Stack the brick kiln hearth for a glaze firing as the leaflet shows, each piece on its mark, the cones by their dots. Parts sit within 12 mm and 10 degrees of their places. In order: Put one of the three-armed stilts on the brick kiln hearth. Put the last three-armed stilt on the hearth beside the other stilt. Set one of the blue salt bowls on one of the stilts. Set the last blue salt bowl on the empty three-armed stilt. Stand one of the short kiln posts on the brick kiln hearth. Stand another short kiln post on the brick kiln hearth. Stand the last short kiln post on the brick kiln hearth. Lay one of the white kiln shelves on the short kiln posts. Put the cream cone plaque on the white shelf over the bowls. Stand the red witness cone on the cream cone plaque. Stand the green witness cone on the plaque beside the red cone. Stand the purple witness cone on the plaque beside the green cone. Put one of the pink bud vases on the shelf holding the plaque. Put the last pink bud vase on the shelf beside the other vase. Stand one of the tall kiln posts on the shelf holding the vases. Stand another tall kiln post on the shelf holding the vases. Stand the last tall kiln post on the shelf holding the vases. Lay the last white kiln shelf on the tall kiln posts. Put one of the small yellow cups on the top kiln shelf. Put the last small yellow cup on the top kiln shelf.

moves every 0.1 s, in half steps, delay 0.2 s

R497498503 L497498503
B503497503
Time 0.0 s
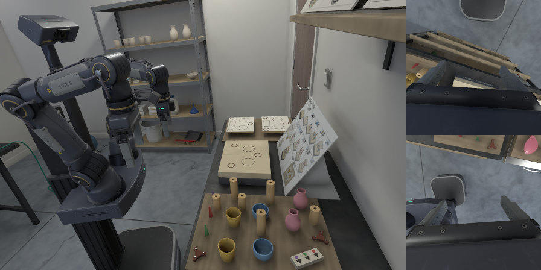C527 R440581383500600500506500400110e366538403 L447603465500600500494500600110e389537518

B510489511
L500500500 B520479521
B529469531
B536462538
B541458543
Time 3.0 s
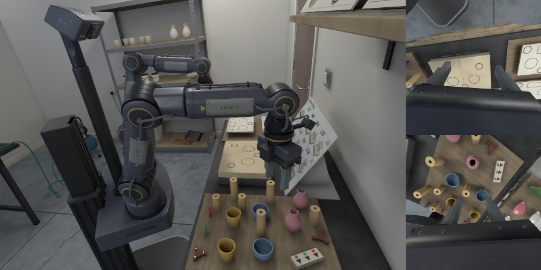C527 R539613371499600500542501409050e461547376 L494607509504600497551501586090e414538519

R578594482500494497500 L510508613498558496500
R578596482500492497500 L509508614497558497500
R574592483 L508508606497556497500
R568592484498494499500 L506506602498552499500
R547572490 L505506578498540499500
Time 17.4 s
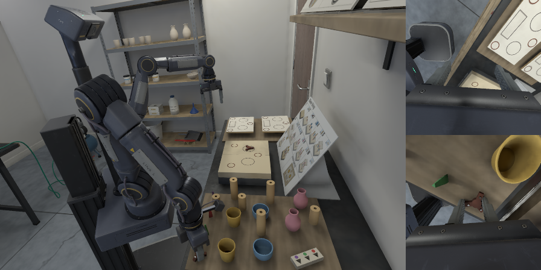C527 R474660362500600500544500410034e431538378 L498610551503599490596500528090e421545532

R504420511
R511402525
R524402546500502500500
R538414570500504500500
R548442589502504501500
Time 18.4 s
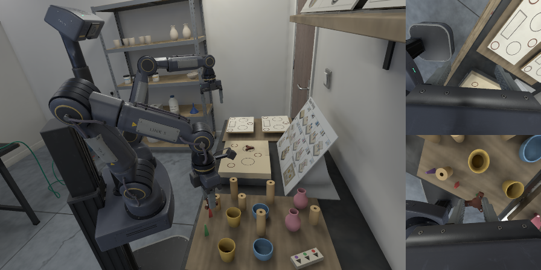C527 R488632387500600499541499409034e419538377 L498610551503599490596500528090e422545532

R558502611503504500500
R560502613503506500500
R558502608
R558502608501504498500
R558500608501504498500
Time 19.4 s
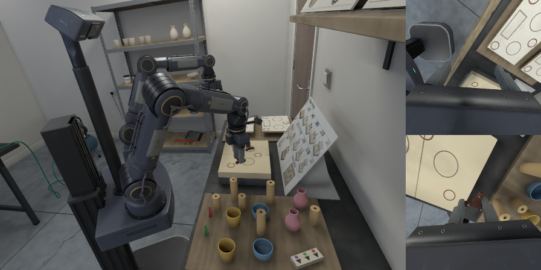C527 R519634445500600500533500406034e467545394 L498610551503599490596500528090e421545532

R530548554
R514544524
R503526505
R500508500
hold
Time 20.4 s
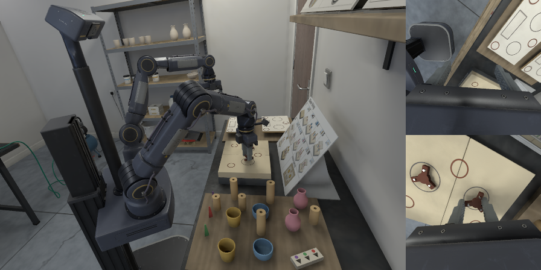C527 R529647463500600500530500405034e482555410 L498610551503599490596500528090e421545532

hold
hold
hold
hold
hold
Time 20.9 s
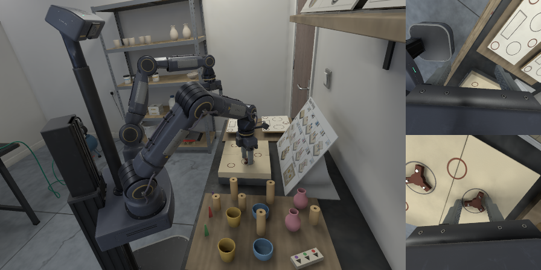C527 R529649463500600500530500405050e483556410 L498610551503599490596500528090e421545532

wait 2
R498478499
R499458494
R499446467500498500500
R497450435500496500520
R497460404500496500500
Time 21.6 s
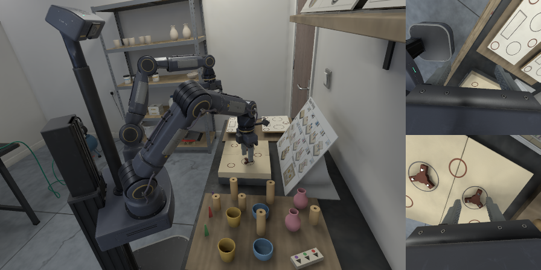C527 R529644462500600500530500405050e481555409 L498610551503599490596500528090e421545532

R497474388500496500500
R496480380500496500500
R497480382500496500500
R498480381500494500500
R497480382
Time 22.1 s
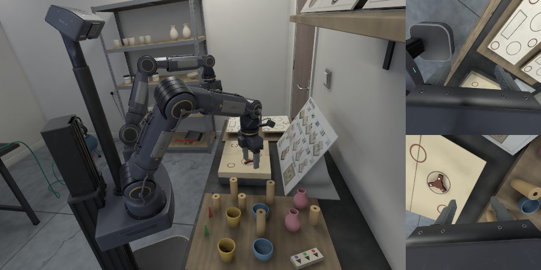C527 R529635433500600500534500406070e469547391 L498610551503599490596500528090e421545532

R495480381499496502500
R497482382499494502500
R497492382500494500500
R496508395
R497546429498498499500
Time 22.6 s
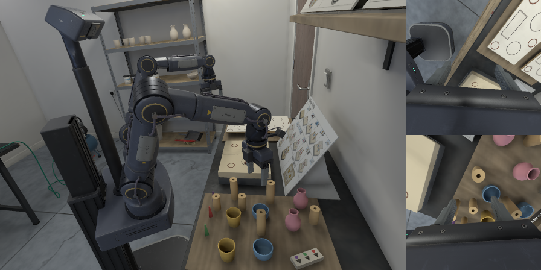C527 R528631405500600500539500408070e460544382 L498610551503599490596500528090e421545532

R497580469e529518488
R498580496
R499554502500500500500
R497526500
R497508500
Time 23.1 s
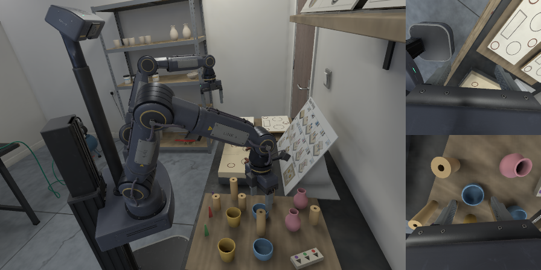C527 R528646393500600500540500408070e463547378 L498610551503599490596500528090e421545532

hold
hold
R497514500
R497528500
R497536500
R500534500
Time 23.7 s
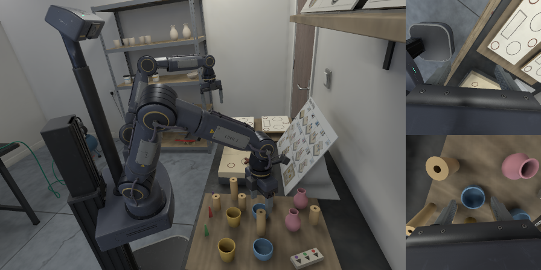C527 R528649393500600500540500408070e464547377 L498610551503599490596500528090e421545532

R497530500
R497520500
R497510500
hold
hold
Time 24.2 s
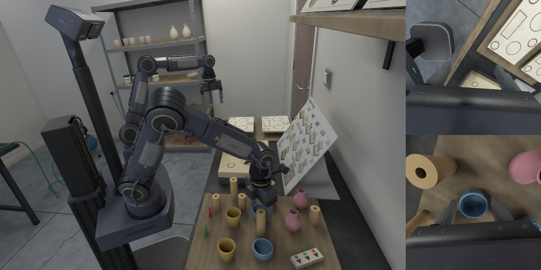C527 R528657393500600500540500408070e468550377 L498610551503599490596500528090e421545532

R498498499500500500475
hold
hold
hold
hold
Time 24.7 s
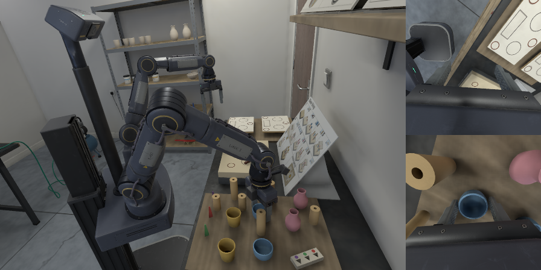C527 R528658393500600500540500408055e468550377 L498610551503599490596500528090e421545532

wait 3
R499478502
R499452502
R499422507
R498402514
R501392533500498500500
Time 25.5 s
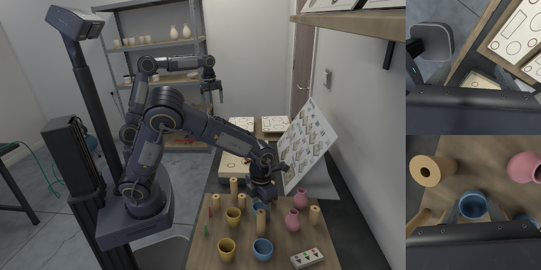C527 R528651393500600500540500408053e464548378 L498610551503599490596500528090e421545532

R502400551
R504424576500496500500
R506448599500494500500
R506480614499494502500
R507504616500494500500
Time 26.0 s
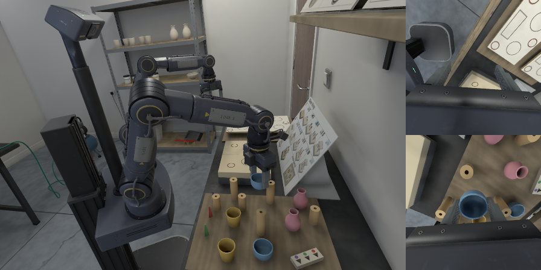C527 R529629403500600500542500409053e458544380 L498610551503599490596500528090e421545532

R507518616500494500500
R506520614501494498500
R506520617501494498500
R508520619501494498500
R508520619500494500500
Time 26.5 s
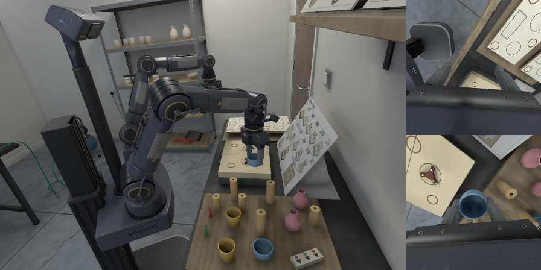C527 R532630437500600499547499412053e472548394 L498610551503599490596500528090e421545532

R507520616500494500500
R507520613501494498500e545540571
R507520616501494498500
R507520610501494498500
R505518603501494498500
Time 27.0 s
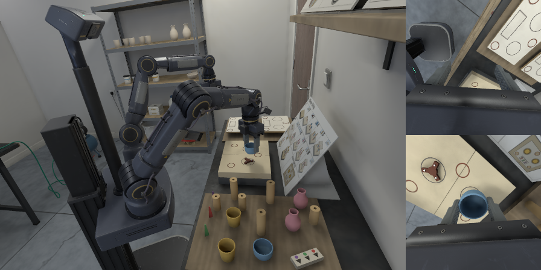C527 R534635468500600499552499414053e484558413 L498610551503599490596500528090e421545532

R505514578
R503508552502498501500
R501502524502498501500
hold
hold
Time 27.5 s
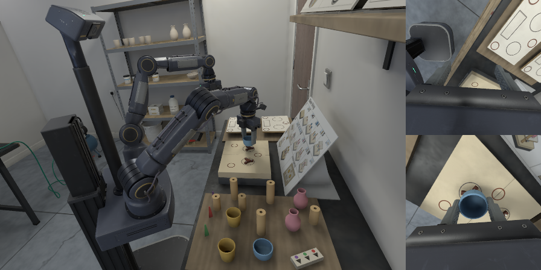C527 R536639489499600499555500416053e488566429 L498610551503599490596500528090e421545532

hold
hold
hold
R498498496
hold
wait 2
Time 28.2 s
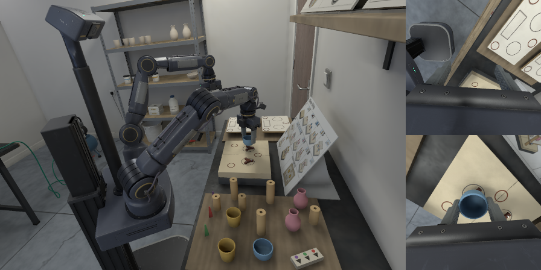C527 R536639489500600500555500417053e488566428 L498610551503599490596500528090e421545532

R500510497
R500522497501500498500
R498522496
R498514496500500497517
hold
R498500499500500500500
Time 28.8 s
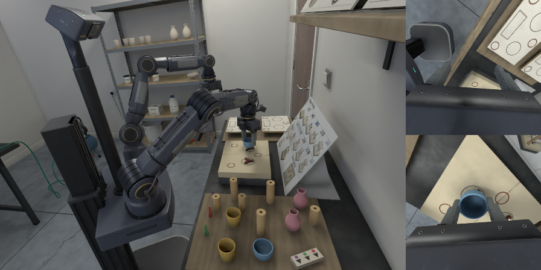C527 R536643489500600500555500417053e489567428 L498610551503599490596500528090e421545532

hold
hold
hold
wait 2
R498478499
R497452497
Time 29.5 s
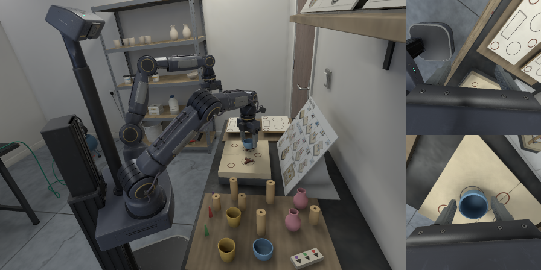C527 R536644489500600500555500417070e489567428 L498610551503599490596500528090e421545532

R496424489
R495412475
R493430437500502500500
R488462399500504500500
R488486378500506500500
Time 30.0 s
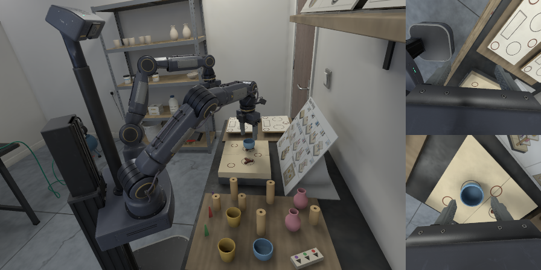C527 R535628486501600500555500417070e484560423 L498610551503599490596500528090e421545532

R486490376
R485490378499504502500
R485490381499504502500
R486490376500506500500
R486490379500506500500
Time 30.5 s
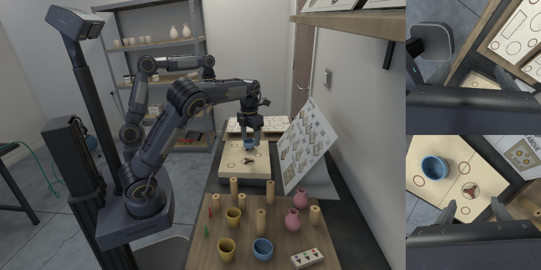C527 R532624455501600500552500414070e474549400 L498610551503599490596500528090e421545532

R485490378
R485492378499504502500
R485492378500504500500
R485490378500506500500
R486490379
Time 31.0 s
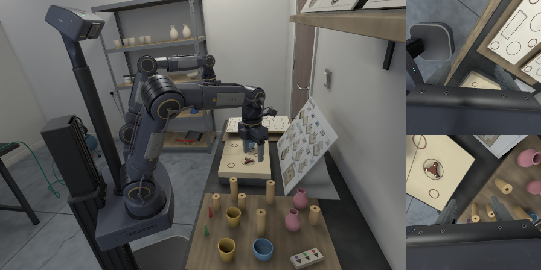C527 R529622426501600500548500413070e463544387 L498610551503599490596500528090e421545532

R485490381499504502500
R486490379499504502500
R485490378500506500500
R485492378500506500500
R486492379
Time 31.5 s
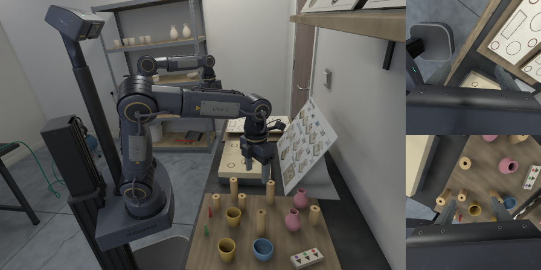C527 R526620394500600500545500411070e451541379 L498610551503599490596500528090e421545532

R486496379499504502500
R486508389498506499500
R489548420498504499500
R493588455
R497608485
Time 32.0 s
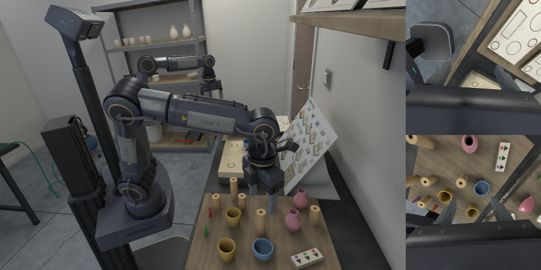C527 R522621361501600501540500408070e448542375 L498610550503599490596500528090e421545532

R498604496e537522481
R497584500
R497556500
R497526503
hold
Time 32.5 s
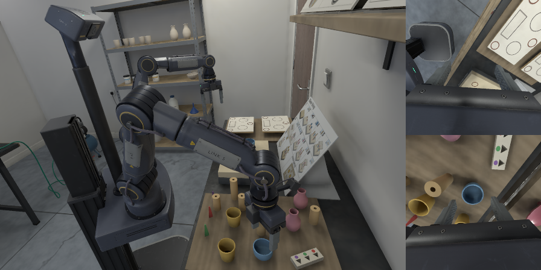C527 R522646357500600500540500409070e457547372 L498610550503599490596500528090e421545532

R497498500
hold
R497500500
R499512502
R497526503
R496536502
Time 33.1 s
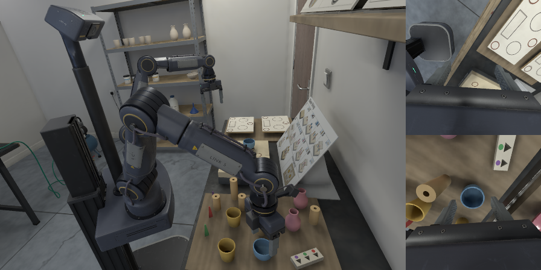C527 R522648357500600500540500408070e458547371 L498610550503599490596500528090e421545532

R497536500499502502500
R498528499
R499518502500500500500
R497508500
hold
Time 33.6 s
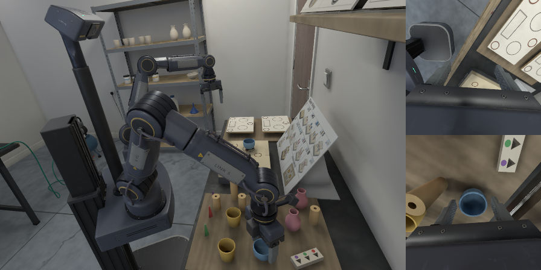C527 R522656357499600500540500408070e462549370 L498610550503599490596500528090e421545532

hold
R497498500500500500475
hold
hold
hold
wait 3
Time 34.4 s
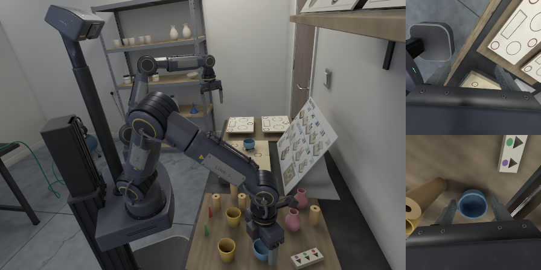C527 R522657357499600500540500408057e462550370 L498610550503599490596500528090e421545532

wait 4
R499498502
R497498503
hold
hold
hold
R499478502
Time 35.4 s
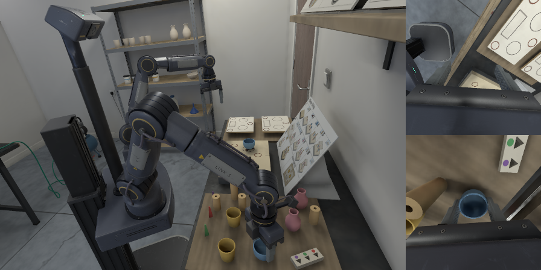C527 R522657358499600500540500408052e462550370 L498610550503599490596500528090e421545532

R499454502
R497422500
R497400500
R498386506
R499392517
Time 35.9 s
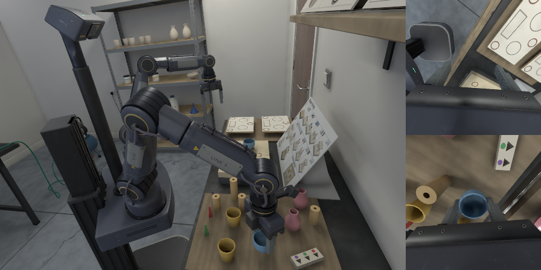C527 R522643358500600500540500408052e455545372 L498610550503599490596500528090e421545532

R502424554
R504466592
R507498613
R508510619
R506514617
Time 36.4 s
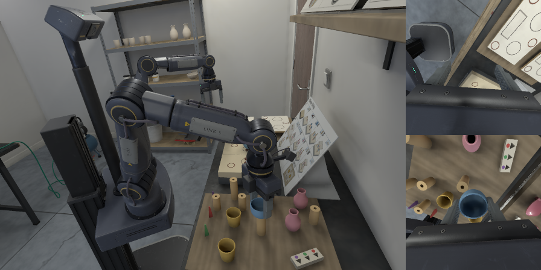C527 R523628375500600499540500408052e449542376 L498610551503599490596500528090e421545532

R506512617
R506514617
R508514619
R508514619
R506514620
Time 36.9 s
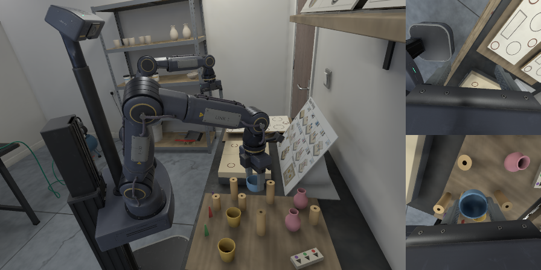C527 R525632405499600499540500408052e457543381 L498610551503599490596500528090e421545532

R506514617
R506512617
R506512617
R508514619
R507514610
